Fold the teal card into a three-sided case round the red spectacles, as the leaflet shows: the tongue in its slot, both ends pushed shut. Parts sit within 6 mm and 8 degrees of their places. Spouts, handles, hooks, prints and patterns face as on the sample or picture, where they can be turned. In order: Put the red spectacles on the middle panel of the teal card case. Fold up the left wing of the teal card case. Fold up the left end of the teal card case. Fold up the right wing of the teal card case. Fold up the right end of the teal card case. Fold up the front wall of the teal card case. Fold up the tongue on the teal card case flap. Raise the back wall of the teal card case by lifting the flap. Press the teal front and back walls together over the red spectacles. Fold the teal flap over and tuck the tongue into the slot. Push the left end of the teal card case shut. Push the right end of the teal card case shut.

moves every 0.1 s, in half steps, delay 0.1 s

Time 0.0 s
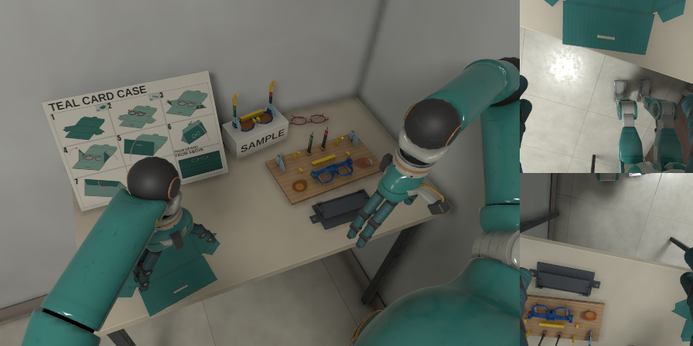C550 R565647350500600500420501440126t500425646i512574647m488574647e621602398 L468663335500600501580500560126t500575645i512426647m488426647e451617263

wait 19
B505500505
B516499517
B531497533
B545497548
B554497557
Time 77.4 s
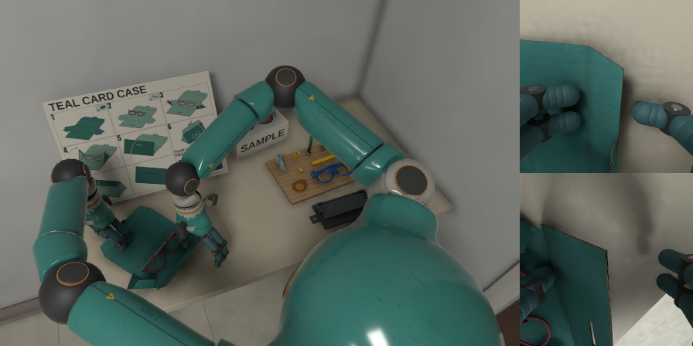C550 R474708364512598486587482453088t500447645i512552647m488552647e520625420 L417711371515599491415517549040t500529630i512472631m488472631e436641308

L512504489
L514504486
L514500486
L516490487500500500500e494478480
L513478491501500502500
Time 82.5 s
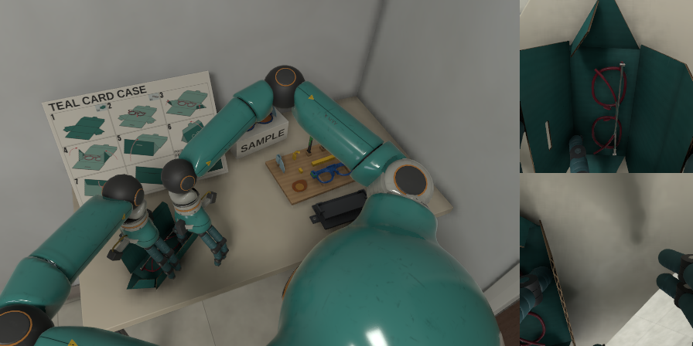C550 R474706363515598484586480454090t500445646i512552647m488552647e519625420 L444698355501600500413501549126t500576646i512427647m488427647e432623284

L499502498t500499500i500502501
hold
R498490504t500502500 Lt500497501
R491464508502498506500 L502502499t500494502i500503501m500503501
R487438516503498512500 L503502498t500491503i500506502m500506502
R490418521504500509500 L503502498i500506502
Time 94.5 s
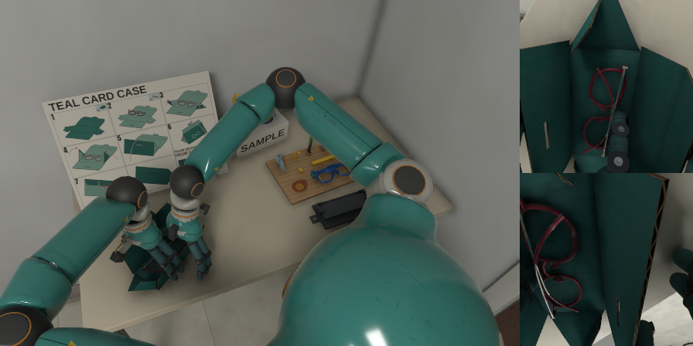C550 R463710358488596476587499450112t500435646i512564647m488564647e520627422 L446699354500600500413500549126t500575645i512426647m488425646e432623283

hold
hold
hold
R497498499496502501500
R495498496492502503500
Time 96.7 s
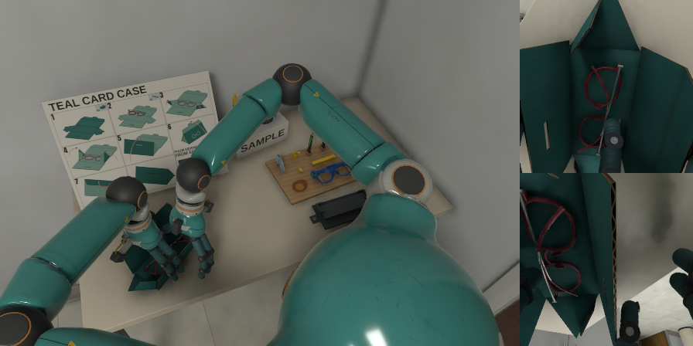C550 R467705358485594469587498450112t500435646i512564647m488564647e527626427 L446699354500600500413500549126t500575645i512426647m488425646e432623283

R549510508
R529518504
R514524503
R503522505t500505501
R497520507t500507502
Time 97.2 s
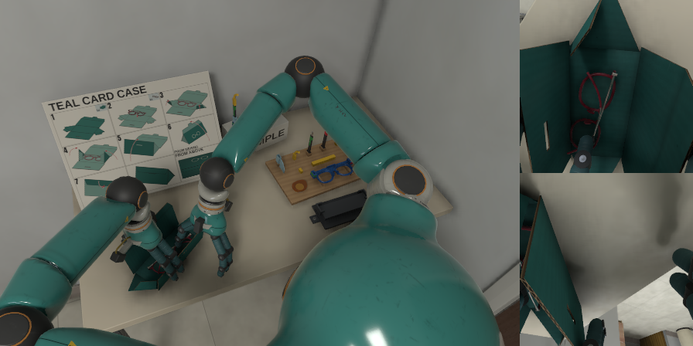C550 R475707359482593469587500450117t500430644i512564647m488564647e531625430 L446699354500600500413500549126t500575645i512426647m488425646e432623283

R494520509t500508502
R494520509t500507502
R496520508t500506502
R497520507
hold
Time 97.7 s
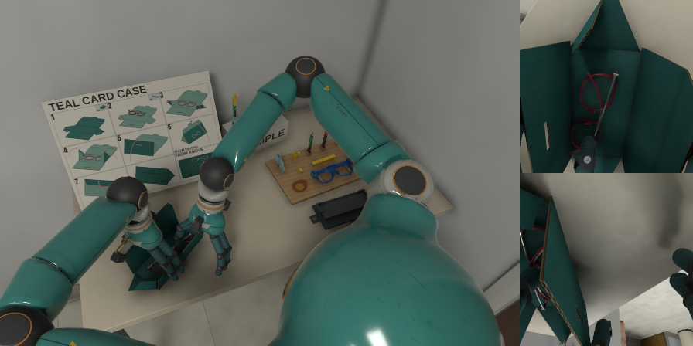C550 R473707360481593470587502450110t500436645i512564647m488564647e531625430 L446699354500600500413500549126t500575645i512426647m488425646e432623283

hold
hold
R501512502t500501501
R502502499
R503494498t500500501
R503490498e499496498
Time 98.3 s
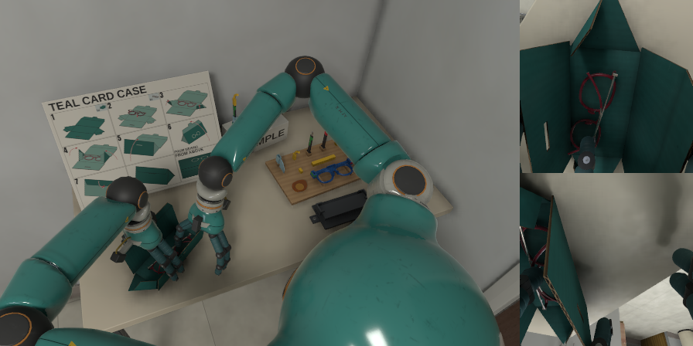C550 R473706360483594470587500450110t500436646i512564647m488564647e531625430 L446699354500600500413500549126t500575645i512426647m488425646e432623283

R502490496e498494497
R502492492t500500499e498494497
R503502486t500499499e494496494
R499508481t500498499
R495510482
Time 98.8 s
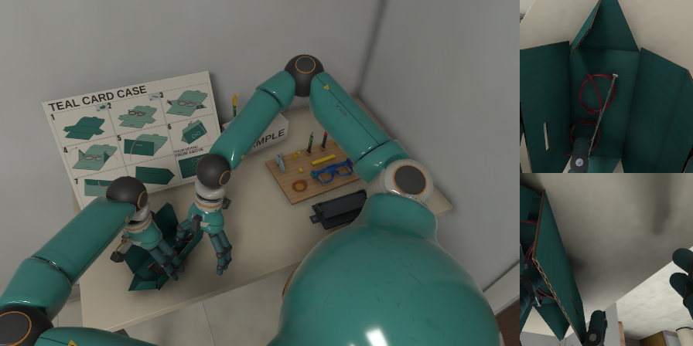C550 R474705358485594469586497450110t500436646i512564647m488564647e530624429 L446699354500600500413500549126t500575645i512426647m488425646e432622283

R494512487
hold
R499504498
hold
R500500500
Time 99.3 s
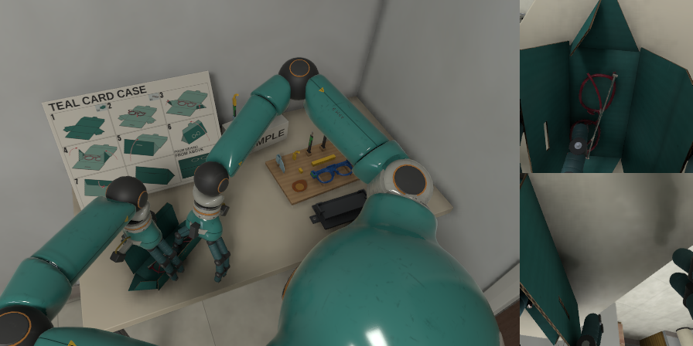C550 R473707356485594469586497450112t500435645i512564647m488564647e528625427 L446699354500600500413500549126t500575645i512426647m488425646e432622283

Lt500499500
hold
R498502501
R495506503
R493506504
R491504504 Lt500501500
R491502504
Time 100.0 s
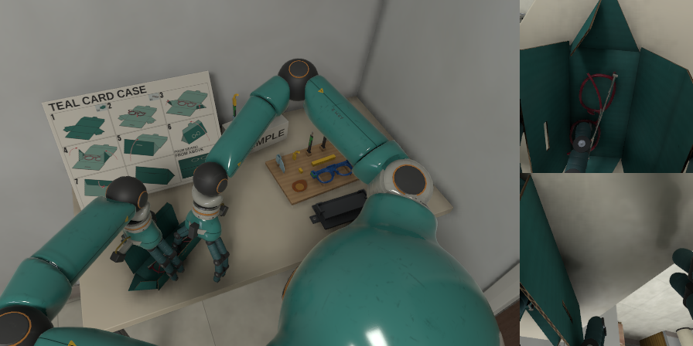C550 R472707356485594469587497450112t500435645i512564647m488564647e527625427 L446699354500600500413500549126t500574645i512426647m488425646e432622283

R491502501
R491502501
R490500499
R493500500
R497500499
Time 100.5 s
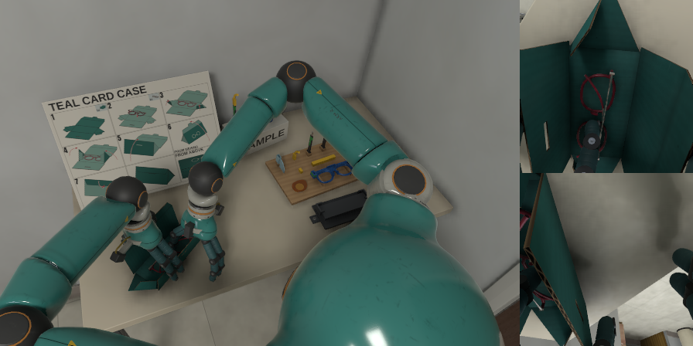C550 R469708356485594469587497450112t500435645i512564647m488564647e526626427 L446699354500600500413500549126t500576645i512426647m488425646e432622283

hold
Lt500499500
hold
R500502500502500499500
R502504499505500497500
R502504496507500496500
R501504497507500496500
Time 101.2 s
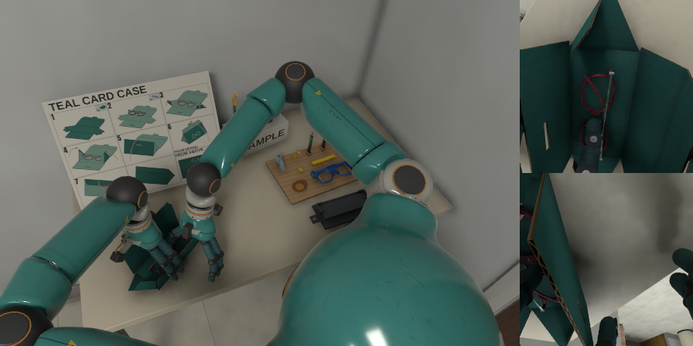C550 R470708356486595471587497450112t500435645i512564647m488564647e525626426 L446699354500600500413500549126t500575645i512426647m488425646e432622283

R499502498505500497500
R497500495503500498500 Lt500500501
R494500494
R494500494
R495500496
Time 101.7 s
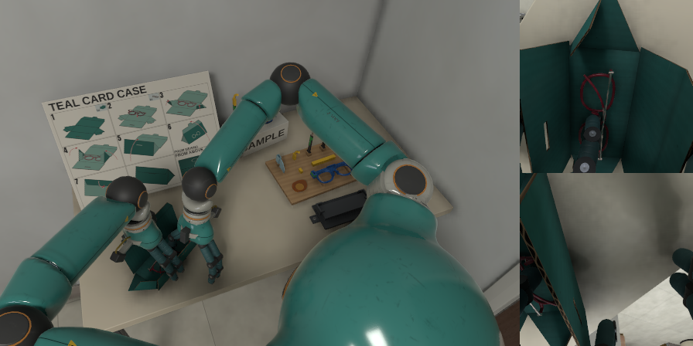C550 R469709355488596475586497450112t500435645i512564647m488564647e522625423 L446699354500600500413500549126t500575646i512426647m488425646e432622283

R495500496
R495500496 Lt500500499
hold
hold
hold
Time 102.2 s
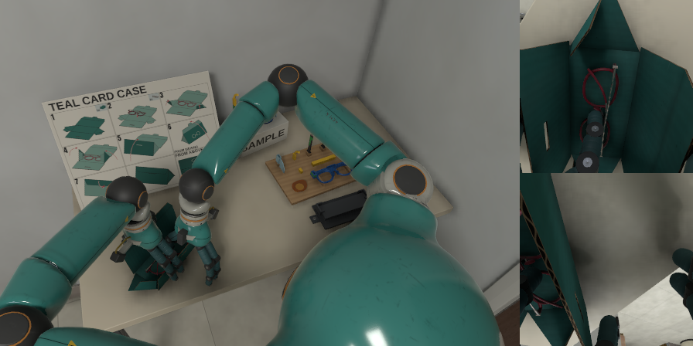C550 R468709355488596474586497450112t500435645i512564647m488564647e522625422 L446699354500600500413500549126t500575645i512426647m488425646e432622283

R504498502
R507494503
R507494507
R508496512
R506498513
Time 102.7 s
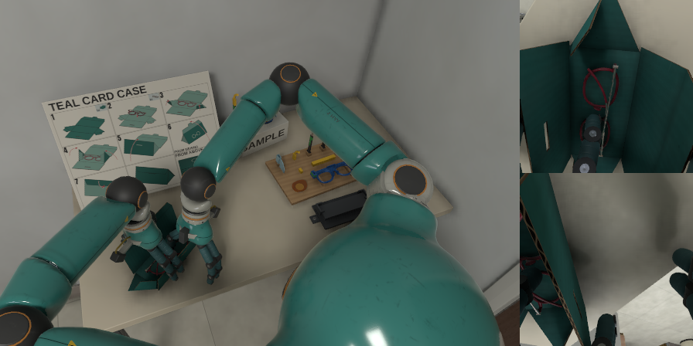C550 R469708356488596474586497450112t500435645i512564647m488564647e523625424 L446699354500600500413500549126t500575645i512426647m488425646e432622283

R502500511
R499500506
R497500502
R500496500
R507490500
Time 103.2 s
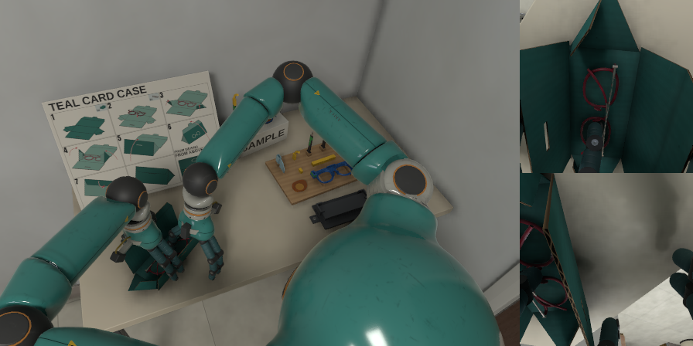C550 R469707358488596474586497450112t500435645i512564647m488564647e524625425 L446699354500600500413500549126t500575645i512426647m488425646e432622283

R514472503
R516458506
R509470506
R504488502
hold
